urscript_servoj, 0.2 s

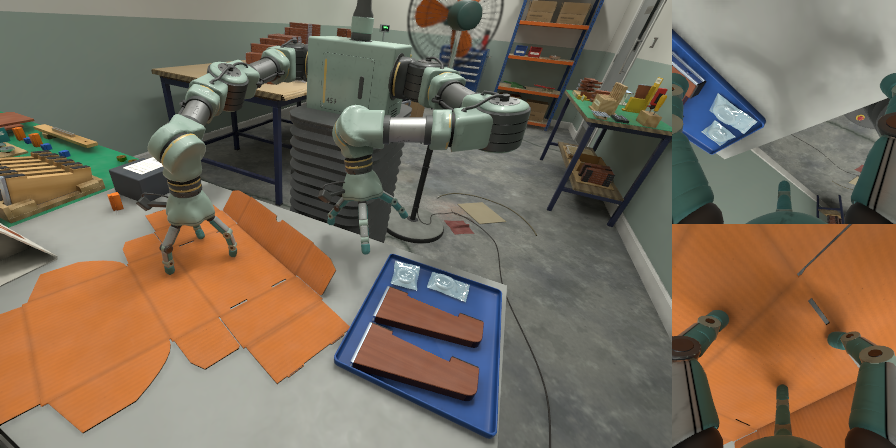R joints 87 -1 -114 30 -97 91 4, 651 -73 15, -1 -1 -100, -100 3 1, 122, tips 0 -74 146, 40 42 145, -66 35 146. L joints 88 42 -98 117 -142 120 -63, 434 243 58, 3 27 -96, -15 -95 -27, 142, tips 0 104 131, 91 -52 132, -91 -52 132. Torso joints 257. Base. Camera 1034 425 476, -77 -34 -55, -45 89 8
servoj([1.5193, -0.0171, -1.9934, 0.5282, -1.6959, 1.5866, 0.0685]) # right
rq_move(36) # right
set_thumb([0.000, -0.074, 0.146]) # right
set_index([0.040, 0.042, 0.145]) # right
set_middle([-0.066, 0.035, 0.146]) # right
servoj([1.5352, 0.7248, -1.7166, 2.0506, -2.4823, 2.0897, -1.1033]) # left
rq_move(0) # left
set_thumb([0.000, 0.104, 0.131]) # left
set_index([0.091, -0.052, 0.132]) # left
set_middle([-0.091, -0.052, 0.132]) # left
set_torso([0.257])
set_base([0.000, 0.000, 0.0000])

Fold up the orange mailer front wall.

servoj([1.4792, 0.0012, -1.9840, 0.5337, -1.7003, 1.5235, 0.0618]) # right
rq_move(38) # right
set_thumb([0.000, -0.069, 0.147]) # right
set_index([0.059, 0.034, 0.147]) # right
set_middle([-0.058, 0.034, 0.147]) # right
servoj([1.5429, 0.7130, -1.7291, 2.0244, -2.4920, 2.0952, -1.1052]) # left
set_index([0.091, -0.053, 0.132]) # left
